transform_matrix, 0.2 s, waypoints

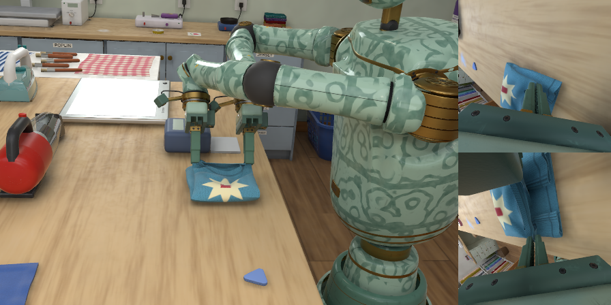R 369 -24 927, 1 58 -82, 0 -82 -58, 5. L 496 -24 929, 1 57 -82, 0 -82 -57, 2. Base. Camera 569 1097 1433, -12 -91 -40, -99 11 6
right matrix: 1.000 0.001 0.008 0.369 -0.004 -0.818 0.576 -0.024 0.007 -0.576 -0.818 0.927; gripper: 0.005
left matrix: 1.000 -0.003 0.005 0.496 -0.005 -0.819 0.573 -0.024 0.002 -0.573 -0.819 0.929; gripper: 0.002
base: 0.000 0.000 0.000

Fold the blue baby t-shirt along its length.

right matrix: 1.000 0.001 0.008 0.369 -0.004 -0.828 0.561 -0.023 0.007 -0.561 -0.828 0.937; gripper: 0.007
left matrix: 1.000 -0.003 0.005 0.495 -0.006 -0.829 0.559 -0.022 0.002 -0.559 -0.829 0.940; gripper: 0.000
